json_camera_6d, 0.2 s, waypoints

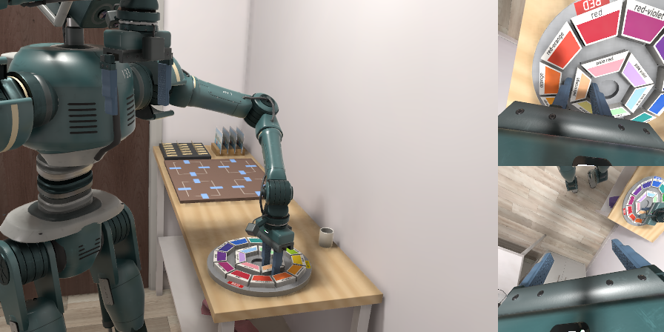R -190 -109 855, -7 95 32, 57 -22 79, 110. L 56 263 1289, -7 95 31, -53 -30 79, 35. Base. Camera 683, 7 -95 -32
{"right": {"position": [-0.190, -0.109, 0.855], "rotation": [-0.821, -0.233, 0.521, 0.566, -0.224, 0.793], "gripper": 0.110}, "left": {"position": [0.056, 0.263, 1.289], "rotation": [-0.843, 0.110, -0.527, -0.533, -0.304, 0.790], "gripper": 0.035}, "base": [0.000, 0.000, 0.000]}

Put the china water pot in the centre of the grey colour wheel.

{"right": {"position": [-0.190, -0.109, 0.855], "rotation": [-0.821, -0.233, 0.521, 0.566, -0.224, 0.793], "gripper": 0.110}, "left": {"position": [0.057, 0.255, 1.286], "rotation": [-0.843, 0.110, -0.527, -0.533, -0.303, 0.790], "gripper": 0.035}, "base": [0.000, 0.000, 0.000]}
